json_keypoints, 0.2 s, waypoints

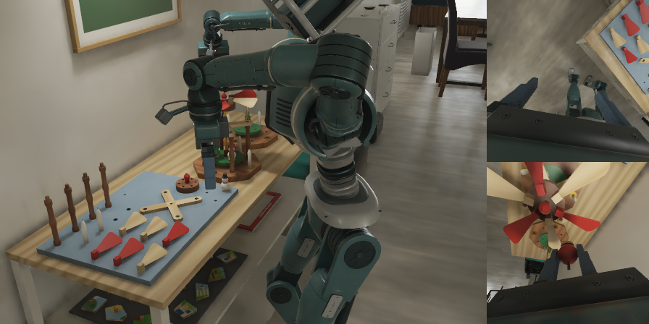R 262 -627 1138, 0 -36 -93, 100 3 -1, 33. L 329 257 1158, 0 0 -100, 0 -100 0, 110. Base. Camera 355 1193 1613, -10 -90 -42, -99 12 -3
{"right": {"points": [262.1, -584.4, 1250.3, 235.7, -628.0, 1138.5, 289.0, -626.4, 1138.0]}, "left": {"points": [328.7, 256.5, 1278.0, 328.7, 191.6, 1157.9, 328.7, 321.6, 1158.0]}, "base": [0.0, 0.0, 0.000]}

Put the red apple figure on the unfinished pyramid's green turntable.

{"right": {"points": [262.0, -585.2, 1250.3, 251.8, -628.4, 1138.3, 272.3, -627.8, 1138.1]}, "left": {"points": [328.6, 256.1, 1278.1, 328.6, 191.1, 1158.1, 328.6, 321.1, 1158.1]}, "base": [-7.8, -14.3, -0.045]}
